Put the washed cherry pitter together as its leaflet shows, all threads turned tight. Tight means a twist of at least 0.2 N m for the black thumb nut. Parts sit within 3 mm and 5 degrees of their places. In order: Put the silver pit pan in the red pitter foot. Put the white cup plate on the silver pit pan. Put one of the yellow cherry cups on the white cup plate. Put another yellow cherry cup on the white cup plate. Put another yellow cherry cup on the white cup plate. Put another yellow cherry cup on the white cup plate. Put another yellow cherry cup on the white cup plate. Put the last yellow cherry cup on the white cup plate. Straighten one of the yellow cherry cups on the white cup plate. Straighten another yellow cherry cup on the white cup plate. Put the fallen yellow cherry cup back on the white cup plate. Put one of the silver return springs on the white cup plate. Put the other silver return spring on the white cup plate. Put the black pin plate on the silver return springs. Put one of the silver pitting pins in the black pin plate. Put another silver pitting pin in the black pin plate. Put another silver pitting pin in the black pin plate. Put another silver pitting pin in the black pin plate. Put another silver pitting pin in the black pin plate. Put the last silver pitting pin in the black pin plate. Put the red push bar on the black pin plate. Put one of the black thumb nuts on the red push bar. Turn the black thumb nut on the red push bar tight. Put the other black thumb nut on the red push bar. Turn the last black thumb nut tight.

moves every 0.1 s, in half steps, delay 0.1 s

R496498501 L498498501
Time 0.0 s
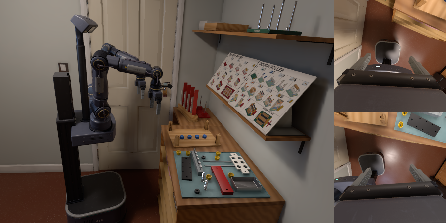C522 R492617546500600500538500407110e415546537 L459625635500600500537500407110e391546668

B501500498
B503500492
L496500501 B506500484
B509501475
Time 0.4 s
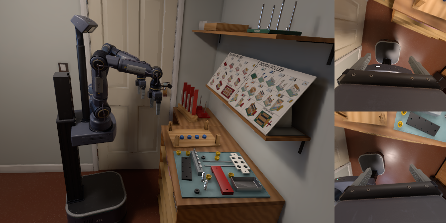C522 R492617544500600500536500407110e415546537 L460625634500600500536500407110e392546668

B512501467
R498498501 B515501459
B517500452
B520500445
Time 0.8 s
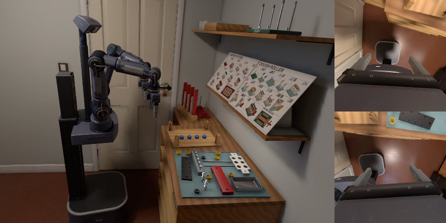C522 R490617534500600500527500404110e413546535 L468625627500600500526500403110e402546668

B522500439
B524501433
B526501428
B528500424
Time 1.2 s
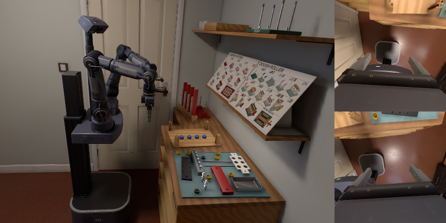C522 R483617514500600500506500400110e407546531 L480625610500600500505500400110e427546663

B529500420
B530500417
B530500415
B530500415
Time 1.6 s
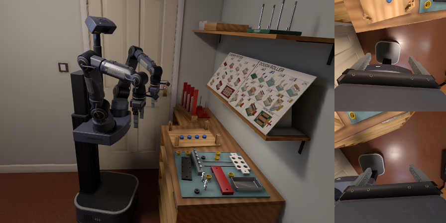C522 R470617494500600500482500402110e400546528 L491625587500600500481500402110e451546652

B531500415
B531500414
B531500415
B530500417
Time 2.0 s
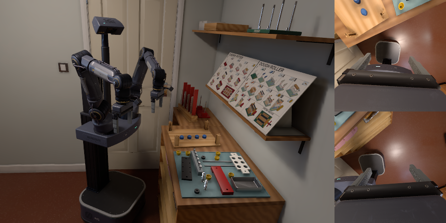C522 R452617477500600500458500409110e393546528 L495625562500600501457500410110e473546635

B528500422
L499498503 B527500426
B525500431
B523500436
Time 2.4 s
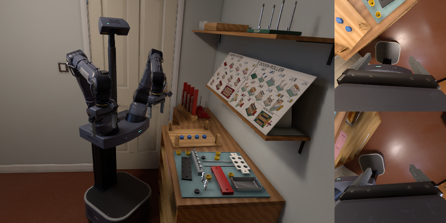C522 R433617466500600500439500421110e386546528 L493625540500600501439500421110e488546615

B521500441
B518501449
B516501455
B514500462
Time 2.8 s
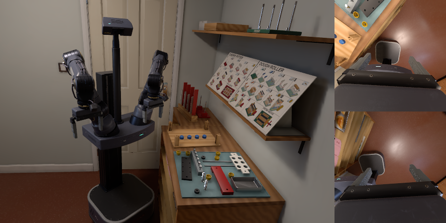C522 R418617461500600500427500431110e382546530 L489625525500600501427500432110e496546600

B511500470
B507500479
B504501487
hold
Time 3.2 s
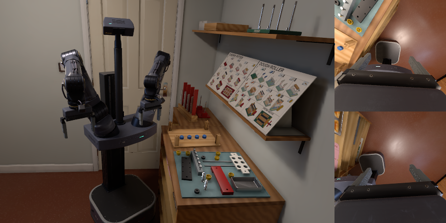C522 R411617460500600500423500436110e380546531 L487625518500600501423500437110e498546593

B501500499
B501500498
B502500496
B502500495
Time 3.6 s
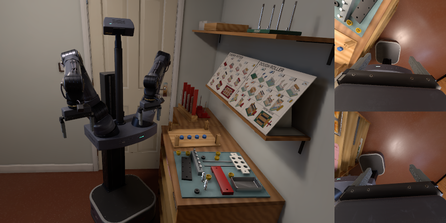C522 R410617460500600500422500437110e380546531 L486625517500600501422500437110e498546592

B503500493
B503500491
B503500490
B504500489
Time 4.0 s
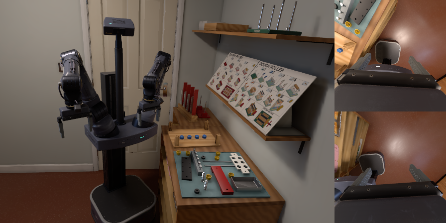C522 R408617459500600500421500439110e379546531 L485625515500600501421500439110e499546589

B505501488
B505501487
B505500486
B505500484
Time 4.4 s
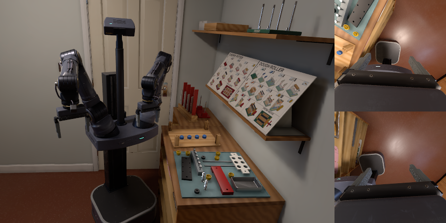C522 R404617459500600500419500442110e378546531 L484625511500600500418500442110e500546585

B506500483
B506501483
B506500483
B506500482
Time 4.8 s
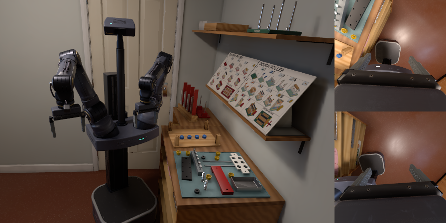C522 R400618458500600500416500446110e377546532 L482625508500600501416500446110e501546581

B507500482
B507501482
B507501482
B506500482
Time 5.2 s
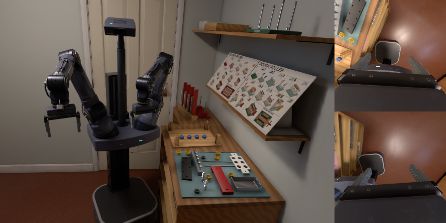C522 R394618458500600500413500451110e376546533 L479625502500600501413500451110e503546574

B506500482
B506500482
B506501483
B506501484
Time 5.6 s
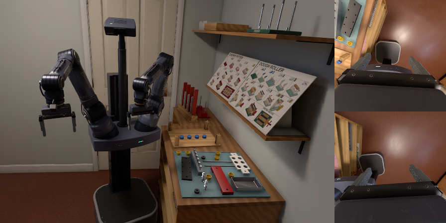C522 R389617458500600500411500455110e374546534 L475625498500600500410500456110e503546568

B506500485
B505500486
B505500487
B504501488
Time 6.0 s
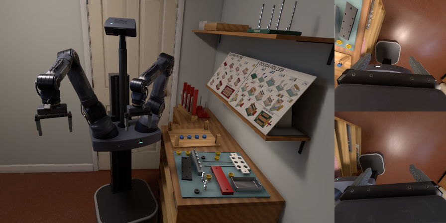C522 R385618458500600500409500459110e373546535 L473625495500600500409500459110e504546564

B504500489
B503500490
B503500492
B503500493
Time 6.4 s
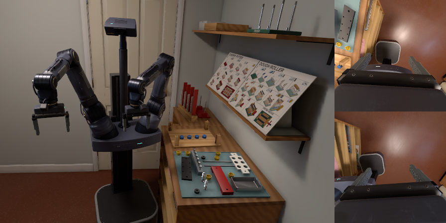C522 R381618459500600500408500462110e372546536 L471625492500600500407500462110e504546560

B502500495
hold
B500500499
hold
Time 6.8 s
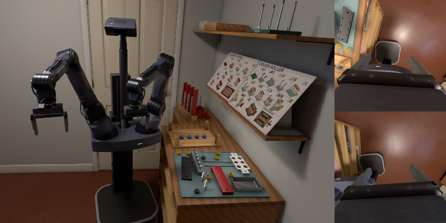C522 R381617459500600500407500463110e372546536 L470625492500600500407500463110e504546559

hold
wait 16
R501494504 L501494502
R501480504e500482500 L501480502e500482500
R501464502e501464497 L501464504e500464500
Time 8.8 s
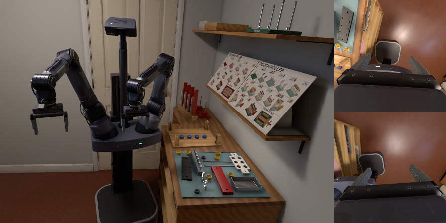C522 R381617459500600500407500463110e372545536 L470624491500600501407500463110e504545559

R501456502e501454497 L501456504e500454500
R501460504e501458497 L501462504e499460498
R501474504e502472499 L501474502e499472498
hold
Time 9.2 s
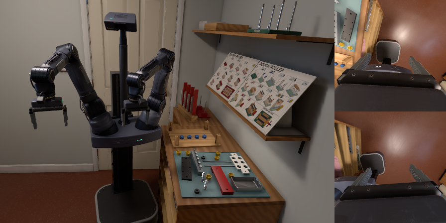C522 R381609459500600500407500463110e372538536 L470617492500600500407500463110e504538559

hold
hold
R501496502
hold
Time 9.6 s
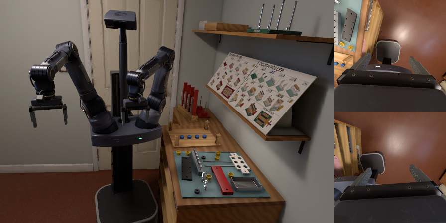C522 R381608459500600500407500463110e372536536 L470616491500600500407500463110e504536559

B502500496
B507498483
B512496469
B514495464
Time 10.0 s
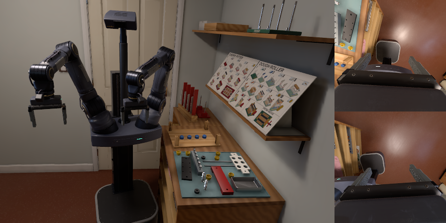C522 R379608459500600500407500464110e372536536 L469615490500600500406500465110e503536557

B511496473
hold
hold
hold
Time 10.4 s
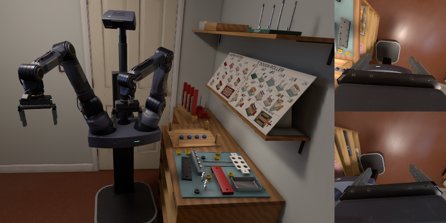C522 R369608459500600500404500472110e368536537 L462616483500600501404501472110e502536548

hold
hold
hold
hold
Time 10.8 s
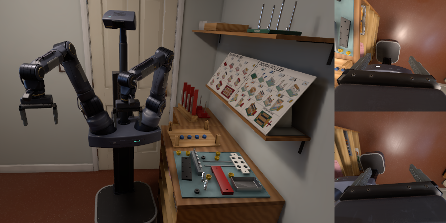C522 R370608459500600500404500471110e369536537 L462616483500600500404500472110e502536548

hold
L507498502500502500486
L517500501500504500500
L540512501502512499500
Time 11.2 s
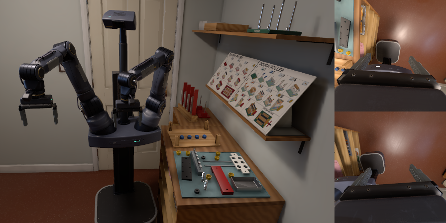C522 R370608459500600500404500471110e369536537 L462616483500600501404500472110e502536548

L566528502504522499500
L596544498506532500500
L619554497506538500500
L630560497506542498500
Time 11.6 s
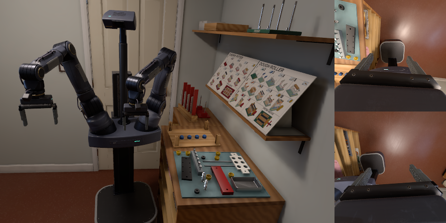C522 R370608459500600500404500471110e369536537 L478622482501600504400501490096e509538548

L628560498506542498500
L623558497506542498500
L630560497506542498500
L628558498508542497500
